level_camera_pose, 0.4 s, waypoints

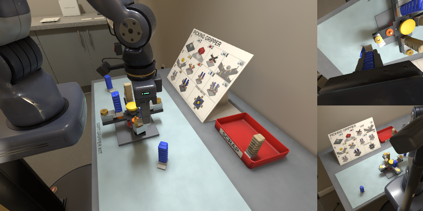R -43 290 338, 1 100 0, -22 0 98, 21. Base. Camera 466, -2 61 80, 100 3 0
R489572334501600500478500598021 B500500500

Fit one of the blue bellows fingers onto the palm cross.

R484568344500600500412500547020
